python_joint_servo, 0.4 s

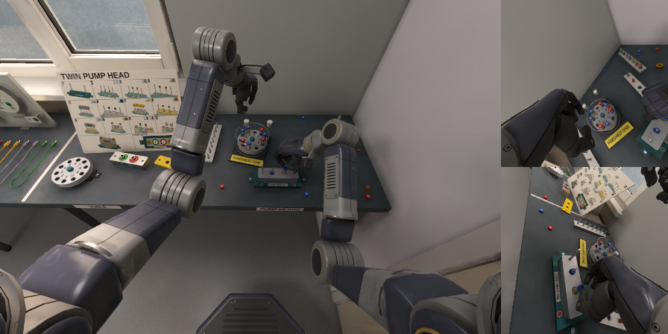R joints -6 32 11 83 24 -92 -50, 546 -122 73, 0 0 -100, 62 79 0, 3, tips 17 34 106, 18 59 108, 6 43 74, -9 40 66, -22 39 59. L joints -13 64 -7 67 9 -94 -2, 633 10 252, 0 1 -100, -92 40 1, 12, tips 18 -28 106, 18 -66 108, 7 -44 74, -10 -40 66, -21 -39 60. Torso joints 581. Base. Head 0 52. Camera 110 0 636, 61 0 -79, 0 -100 0
right.servo_j([-0.108, 0.561, 0.191, 1.456, 0.423, -1.612, -0.877])
right.gripper.move(0.003)
right.move_thumb(0.017, 0.034, 0.106)
right.move_index(0.018, 0.059, 0.108)
right.move_middle(0.006, 0.043, 0.074)
right.move_ring(-0.009, 0.040, 0.066)
right.move_little(-0.022, 0.039, 0.059)
left.servo_j([-0.235, 1.112, -0.121, 1.175, 0.158, -1.637, -0.029])
left.gripper.move(0.012)
left.move_thumb(0.018, -0.028, 0.106)
left.move_index(0.018, -0.066, 0.108)
left.move_middle(0.007, -0.044, 0.074)
left.move_ring(-0.010, -0.040, 0.066)
left.move_little(-0.021, -0.039, 0.060)
torso.move(0.581)
base.move(0.000, 0.000, 0.000)
head.move(0.001, 0.907)

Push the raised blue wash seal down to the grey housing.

right.servo_j([-0.107, 0.557, 0.191, 1.452, 0.423, -1.606, -0.881])
right.gripper.move(0.001)
right.move_thumb(0.017, 0.038, 0.106)
right.move_index(0.018, 0.057, 0.107)
right.move_middle(0.006, 0.044, 0.074)
right.move_ring(-0.010, 0.040, 0.066)
right.move_little(-0.021, 0.039, 0.059)
left.gripper.move(0.013)
left.move_thumb(0.018, -0.027, 0.106)
left.move_index(0.018, -0.067, 0.108)
left.move_ring(-0.010, -0.040, 0.065)
left.move_little(-0.022, -0.039, 0.060)
